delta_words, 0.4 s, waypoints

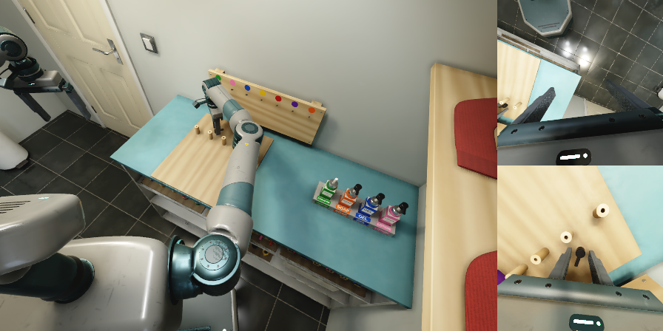R -133 862 818, 0 100 0, -34 0 94, 42. L -637 587 602, 0 100 0, -99 0 -11, 128. Base. Camera 894, 3 82 57, 100 -4 0

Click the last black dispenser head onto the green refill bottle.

R down 8 tipaway 0 L right 0 tipaway 0 B500500500
